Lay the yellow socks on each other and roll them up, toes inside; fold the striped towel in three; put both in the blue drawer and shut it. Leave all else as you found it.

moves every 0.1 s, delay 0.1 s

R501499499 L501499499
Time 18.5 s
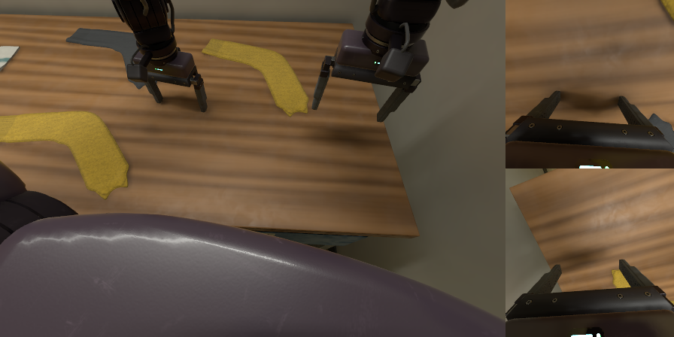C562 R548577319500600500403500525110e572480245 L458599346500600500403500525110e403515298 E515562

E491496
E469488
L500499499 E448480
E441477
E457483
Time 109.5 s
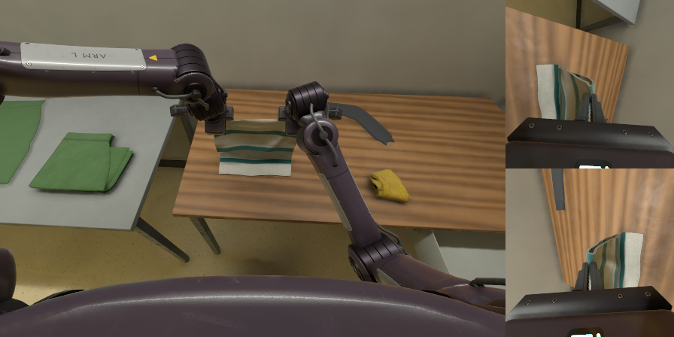C556 R531619371502582558498558418004e567619269 L479618373502581558502441581004e415534300 E500556

R502528528493500500500 L501528527493500500500
R501527525494500501500 L500526525493500500500
R501524520495500501500 L500524521494500500500
R501521512 L500522513
R501520504 L500520504
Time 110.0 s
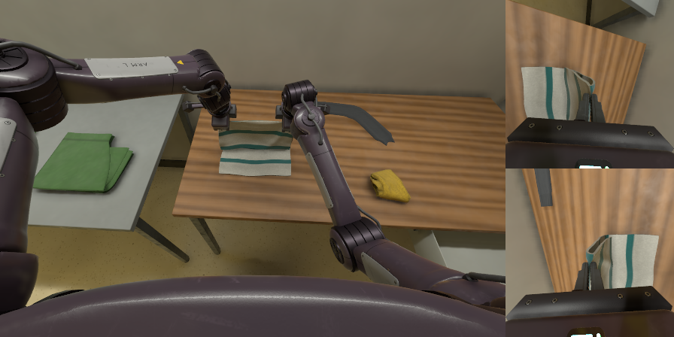C557 R532634384501588548497548412004e558615276 L479634386501588548503452588004e426543306 E500556

R501520493503500499500 L500520493503500500500
R501521484505500499500 L500522484505500500500e496508499
R501524477507501500500 L499525476507500500500e491511499
R500526473509501500500 L499525472509500500500e488513498
R500527470509500499500 L499527470509500500500
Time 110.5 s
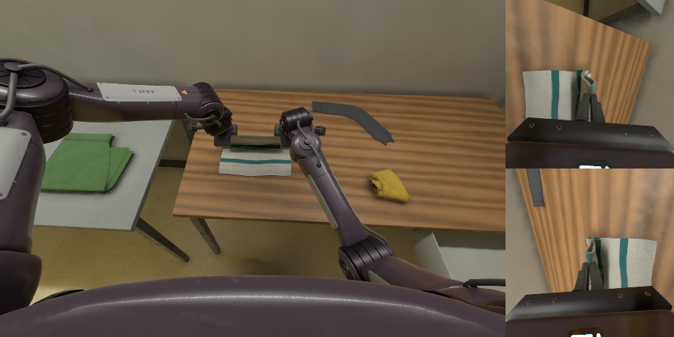C556 R532649377502582557497557418004e565621263 L479649378501582557503443582004e423551306 E500556

R500526471509500499500e520510469 L498526471509500500500
R499525472509500500500e519508471 L498525471509500499500
R499523473508500500500 L499523473509500499500e493518497
R500519477508500499500 L499519477507500500500e493520496
R500516481507500499500 L499516481506500500500e495516497
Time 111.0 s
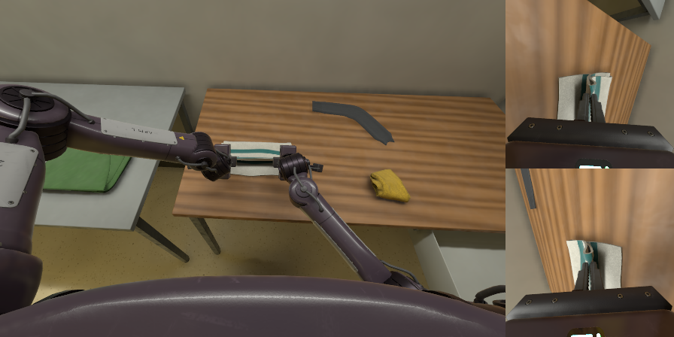C556 R531662362503572569498569428004e577624248 L479661364502572569502431572004e418560304 E500556

R500512484506500500500 L499512484506500500500e498514497
R500509486505500500500 L499510486506500500500e497515496
R500507489503500500500 L500507490504500500500e497511497
R501504494502500500526 L500504493502500500527e498507498
R501502497 Le499504499
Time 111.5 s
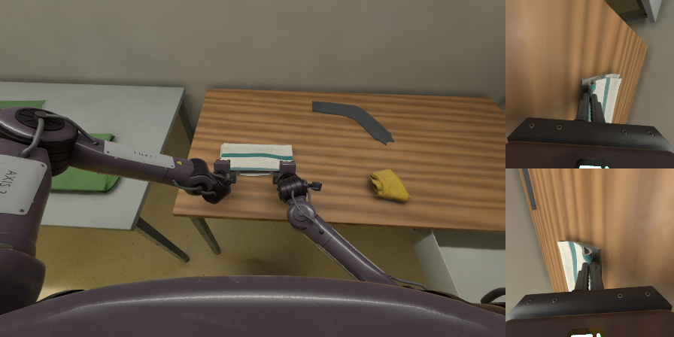C556 R531667356502567574498574433004e581624243 L479667358502567574502426567004e416565303 E500556

hold
R500499499
hold
L500499499
R500499499 L500500498
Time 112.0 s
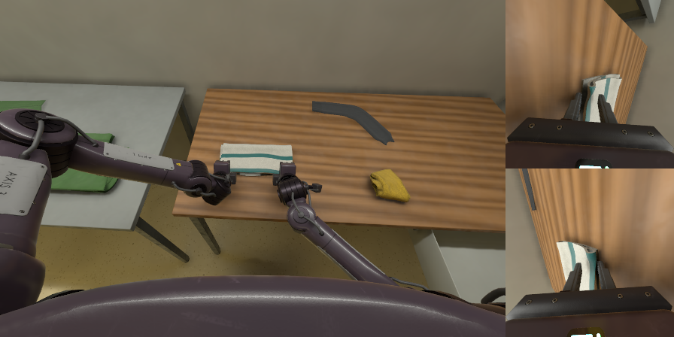C556 R531667356502567574498574433030e581624243 L478667358502567575502425567030e416566302 E500556

R500497496 L500497496
R500493492 L500494492
R499488488500499499500 L500488488500501501500
R499483487499497496514 L500483486499503504513
R499480491496491491500 L500480492497509509500
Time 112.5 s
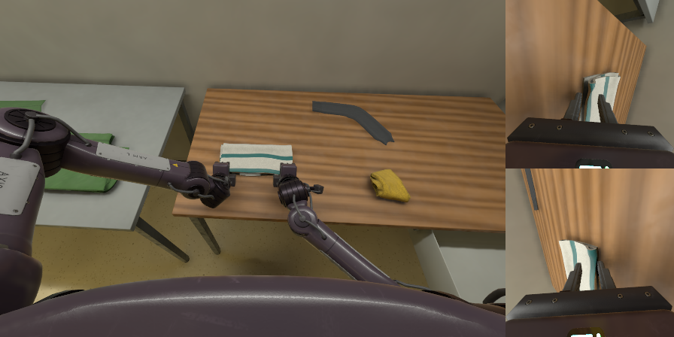C556 R531662351503567574501574432030e584623242 L478662353502567574505426567031e413564301 E500556

R500479499494485485500 L501479500495516515500
R500479509491478479500 L502478508492523522500
R500479515489472475500 L501479514491528527500e514469509
R500481517488468474500 L501482518490531527500e519467511
R501485517488467475500 L501485517490532526500e515476506
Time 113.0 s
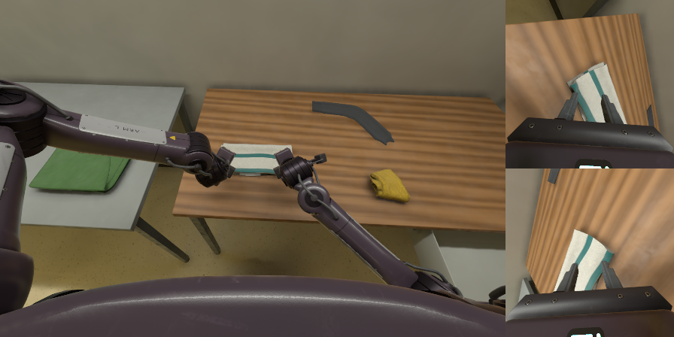C556 R530651357502579562558549435044e584621251 L479651358503578562563450560044e416550304 E500556

R500489516488466477500 L500488516490533525500e513484504
R499493516488465478500 L500493517490534523500
R499497516489466480500 L501496517490534520500e515494505
R500498515490468484500 L501498515491531518500e516498505
R500499510492476488500 L501499510493524513500e515497504
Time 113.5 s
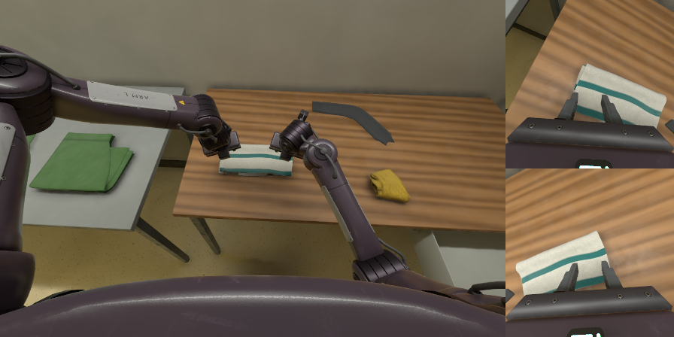C556 R531648365502589546597510477044e569622261 L479648367502589546598489517044e422544306 E500556

R500499505495485492500 L501498506496516508500e509502503
R500499501498493497500
L500499499500502501500
R500499499500500500500 L500499499500500500500
R500499499
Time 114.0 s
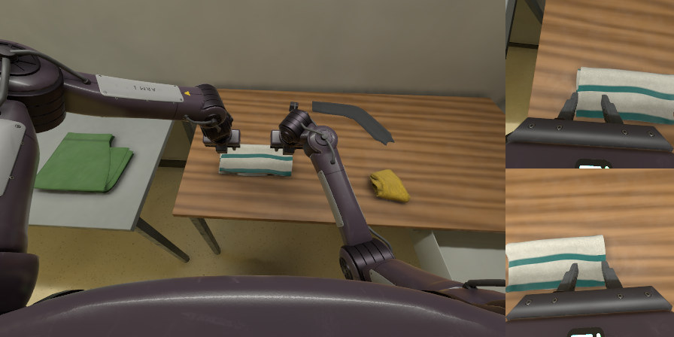C556 R531648368502592540600500497044e563620267 L479648370501591540600500497044e426544307 E500556

R500500499 L500501499
R500504500 L500504499
R500508500 L500508500
R501515501 L501515501
R501521502 L501521502500501500500
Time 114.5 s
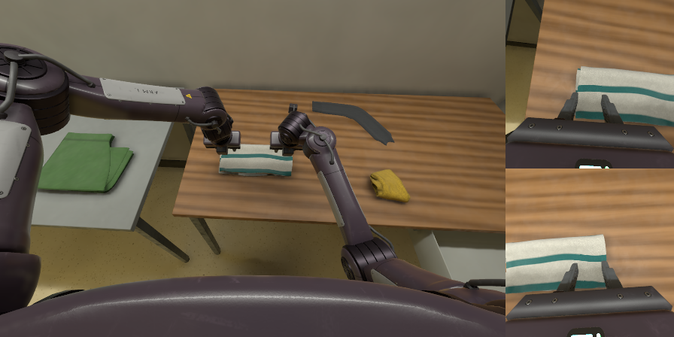C556 R531651368502592540600500497044e564620267 L479651370501591540600500497044e426545307 E500556

R501525502501501500500 L501525503e505524503
R500526503 L501527504e504528501
R500524503e505497504 L500525503e507523501
R501519503 L500520503e509516501
R500515502 L501515503e509513501
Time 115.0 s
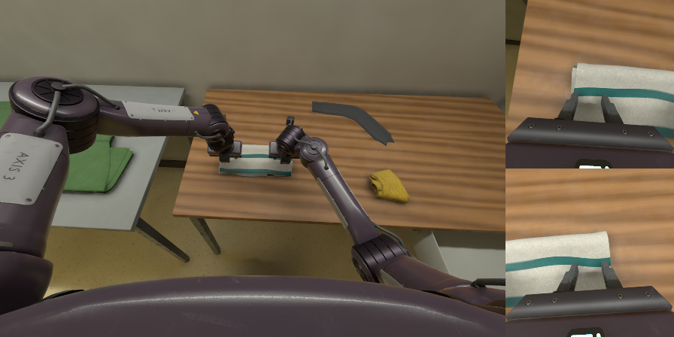C556 R531665370502592540600499496044e569619268 L480665372501592540600500496044e429556308 E500556

R500510504 L501510503e506509500
R500507502 L500507502500500499500e507507501
R500505501500500500490 L500505501500500499490e506505501
R498505501500500500490 L502506501500500500490e505506500
R496504501499500500490 L504505500500500500490
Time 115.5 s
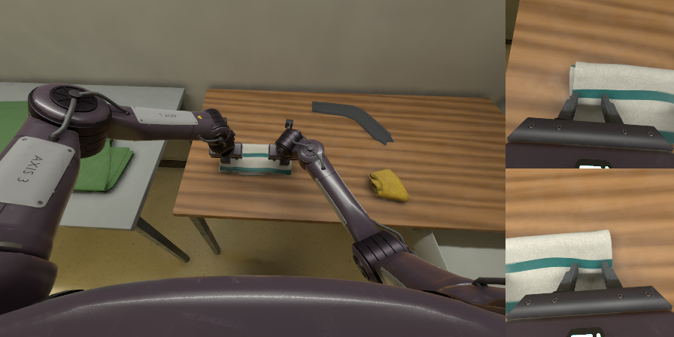C556 R531669373502591541600500495043e569618271 L480669375502591541600500496043e432560310 E500556

R492504501 L508505500
R491504500500500500490 L510505499499500499490
R491504499500500500490 L509505498499500500490
R494504498499500500490 L508505497499500500490
R496504498499500501490 L505505497499501499490
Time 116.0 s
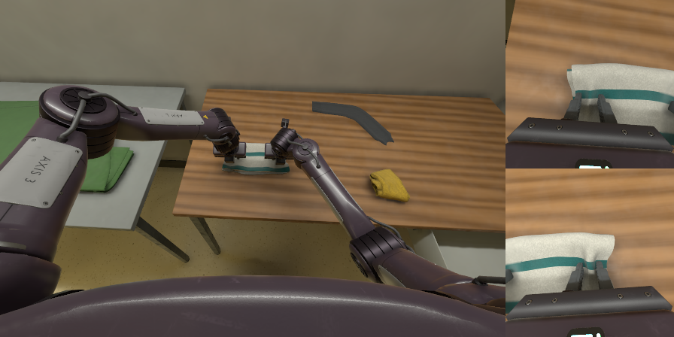C556 R527669373503591541600499495015e568617272 L484669375501591541600500497024e435561310 E500556

R498504498499500501492 L502505497499501499490
R498504498500500500492 L501505497499500500490
R498504498500500500495 L501505497499500500492
R499504498499499500495 L500505497499500499494
hold
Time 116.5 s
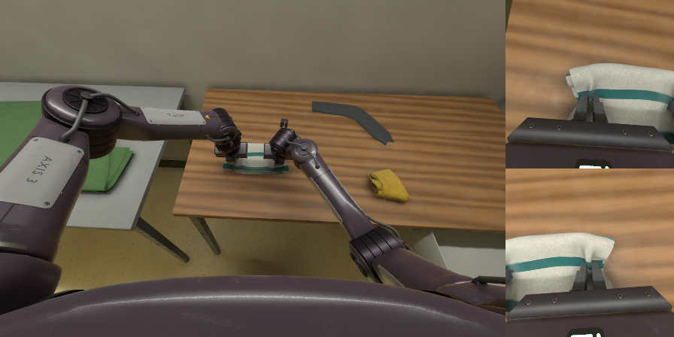C556 R527669373502591541600500495009e568617272 L484669375502591541600500496008e435561310 E500556

hold
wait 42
R499503498 L500505497
R499499498 L500500497
R499493498 L500494497
R499482498 L499483497
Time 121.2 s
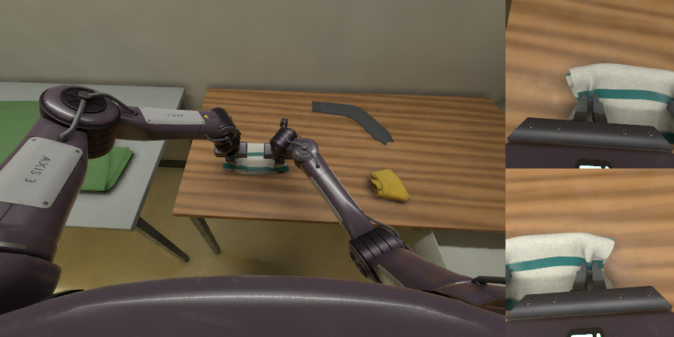C556 R527668373502591541600500496009e568617272 L484668375502591541600499496008e435560309 E500556

R499472498 L499472497
R499468495 L500468495
R499469492500499500500 L499470491500499501500
R499475486501497500500 L499474483501497501500
R498481481501496500500 L498480474501495500500
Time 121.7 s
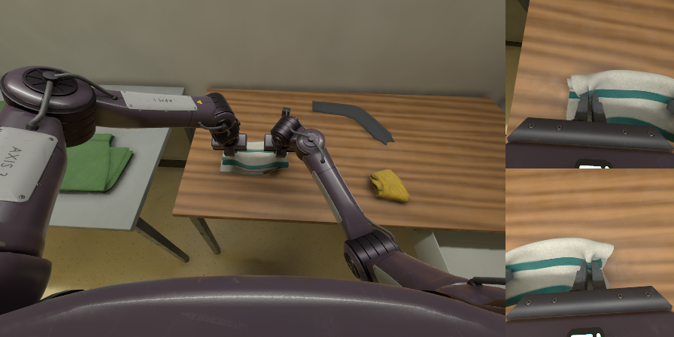C556 R526653370501591541600500497009e564619268 L484653371501591541600500497006e429550308 E500556

R498485475501495500500 L499485467501495500500e490490497
R497487472501494500500 L498487463501494500500e492490497
R497488471501494500500 L498488462501494500500
R497488471501494500500 L498489462501494500500
R497489471501493500500 L498489463501493501500
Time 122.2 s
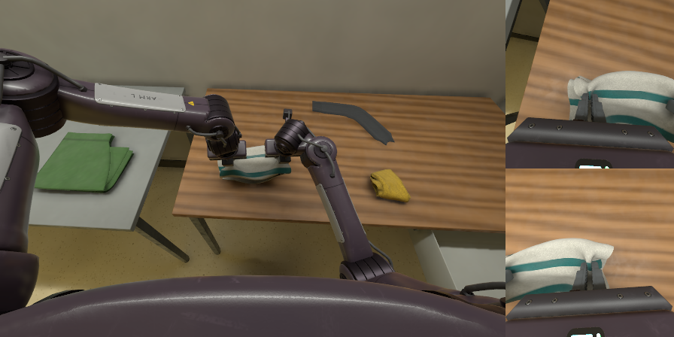C556 R525646358497590543600500506009e562623258 L483646355498591542600499507006e423546306 E500556

R497489471501494500500 L498489463501494501500
R497489471501494500500 L499488462501494500500
R497489472501494500500e491503476 L498488462501494500500e507492501
R497489473501494500500 L498489464501494501500e514482502
R498490475501494500500 L499490467501494501500e519476502
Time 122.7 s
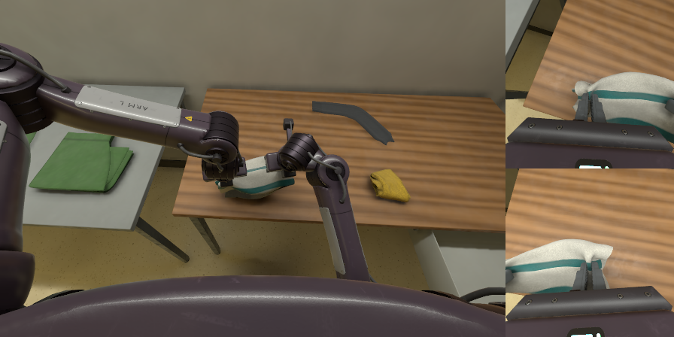C556 R523639341491589544598500519009e555627241 L482639332492589544598499519006e425540306 E500556

R499493481501496500500 L499493475501495501500e518480501
R499495488500498500500 L499495484e512487500
R499497494 L499498492
R499499498500499500500 L500499498500499500500
hold
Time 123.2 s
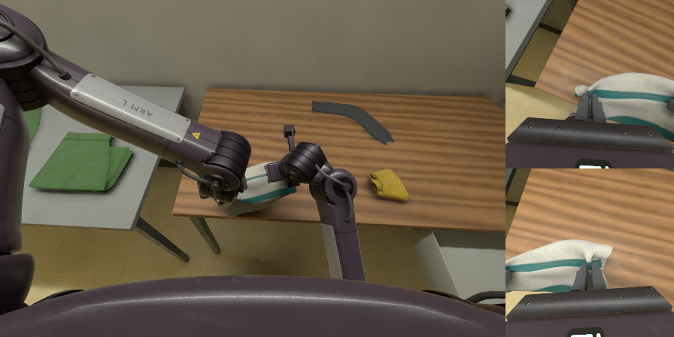C556 R522636334489589545597500524009e552627236 L481636323489589545597500525006e431534307 E500556

hold
hold
hold
hold
R499499498
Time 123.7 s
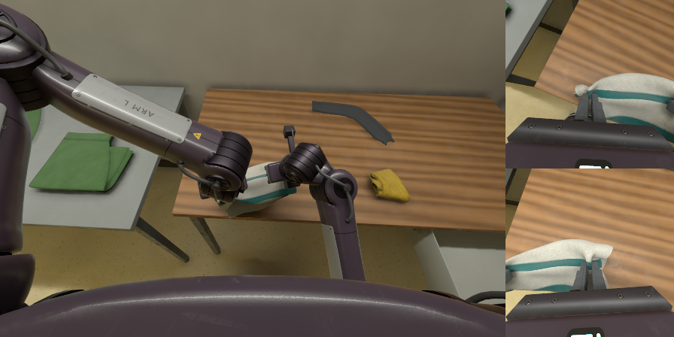C556 R522636334489589545597500524009e552627236 L482636323489589545597500525006e431534307 E500556

hold
hold
hold
hold
B499498500
B498492498
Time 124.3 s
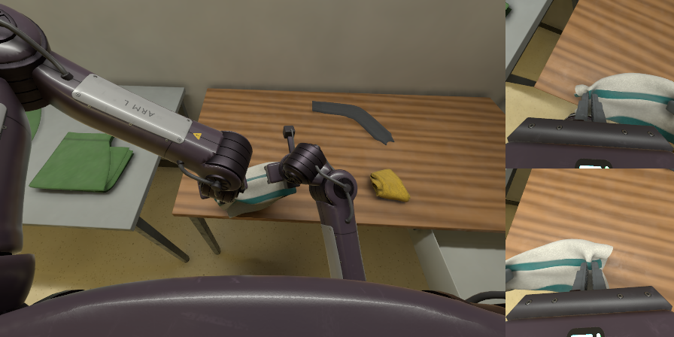C556 R522636333489589545597500524009e552627236 L482636323489589545597500525006e431534306 E500556

B495484495
L503499498 B492475492
B489467490
B487460488
B485454487
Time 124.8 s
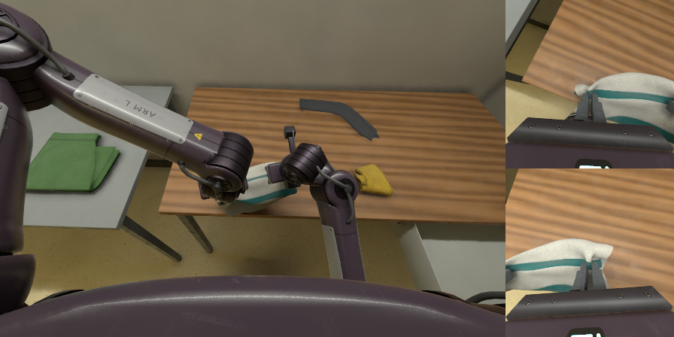C556 R523636333489589545597500524009e551627236 L482636323489589545597500525006e430534307 E500556

B483449485
B482444484
B481440482
R502500499 B479438481
B478437481
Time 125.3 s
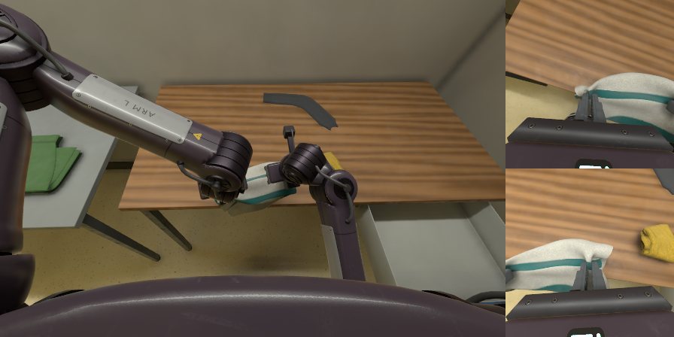C556 R522636333489589544597500525009e552627235 L482636323489589545597500525006e431534306 E500556

B479436482
B480437482
B480440482
B481443483
B482447484
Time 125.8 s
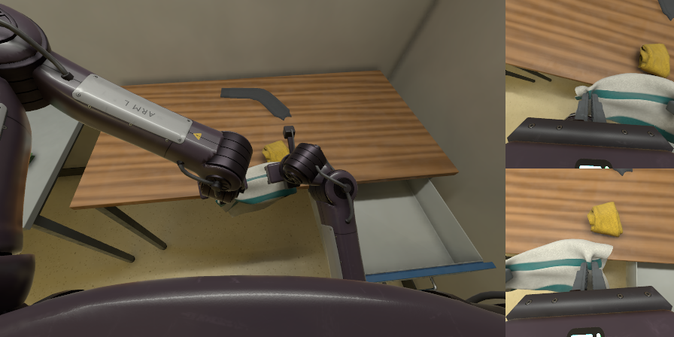C556 R522636333488589544597500525009e548627237 L481636323488589545597500525006e427534307 E500556

B484452486
B487459487
B489466489
B491473492
B494480495
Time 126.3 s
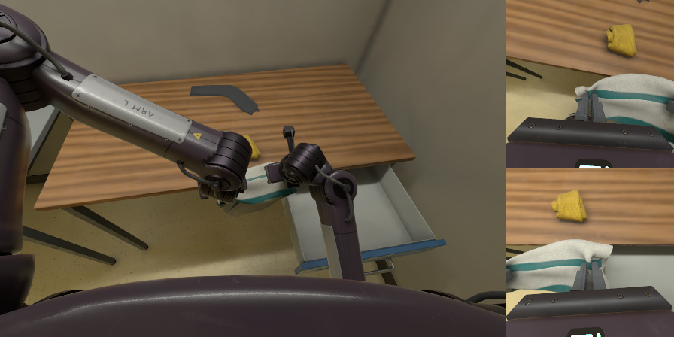C556 R521636334488589544597501525009e551627236 L481636323488589545597500526006e430534307 E500556

B497489497
B499495499
B501492499
B503482497
B505470494
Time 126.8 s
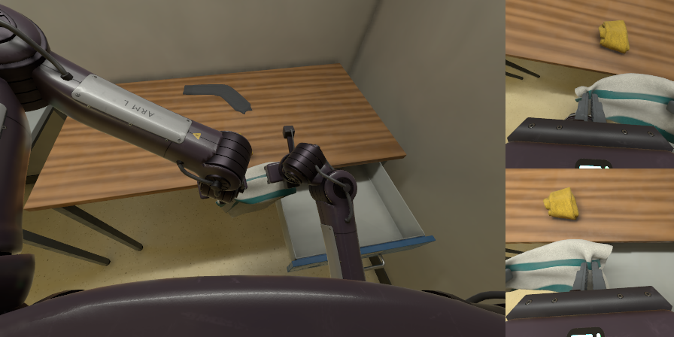C556 R523636334489589545597500525009e553627236 L482636323489589545597499525006e432534307 E500556

B506460492
B507451491
B507445491
B508442490
B508441489
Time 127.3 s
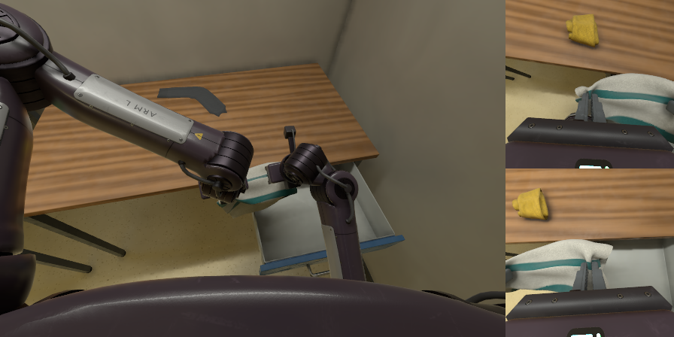C556 R522636333488589545597500525008e552627236 L482636323489589545597500525006e431534307 E500556

B508442489
B508445490
B508449491
B506455492
B505464493
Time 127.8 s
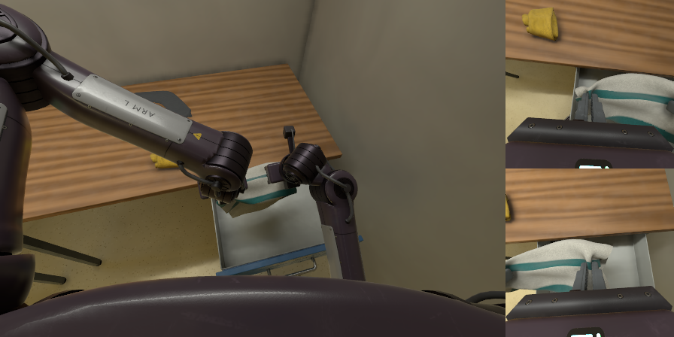C556 R522636333488589544597501525008e548627235 L481636323488589545597500525006e427534306 E500556

B504474495
B502484497
hold
hold
hold
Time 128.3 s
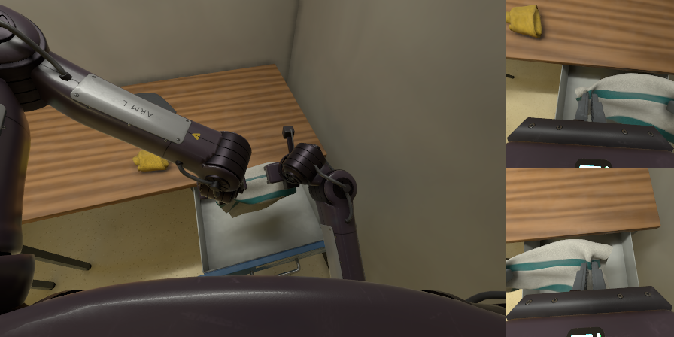C556 R521636333488589544597500525008e552627236 L481636323488589545597500525006e430534306 E500556

hold
hold
hold
hold
hold
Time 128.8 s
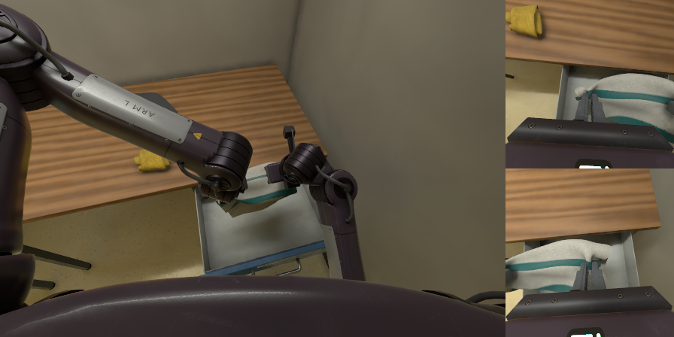C556 R522636333488589544597500525008e552627236 L482636323488589545597500525006e431534307 E500556

hold
hold
hold
hold
hold
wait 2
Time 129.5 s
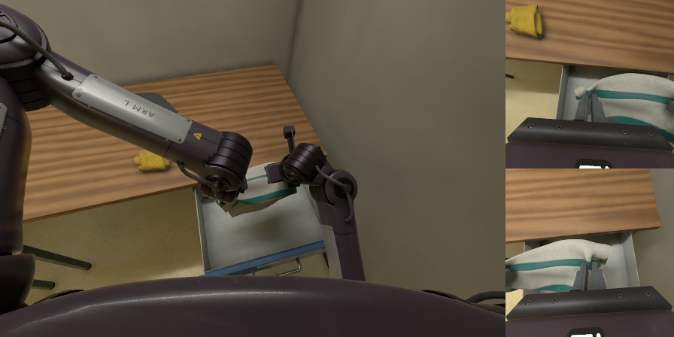C556 R522636333488589544597500525008e552627236 L482636323489589545597500525006e431534307 E500556

hold
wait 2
R500507498 L500507498
R500516498 L501516498
R500528498 L502528497
R500538497 L502538496
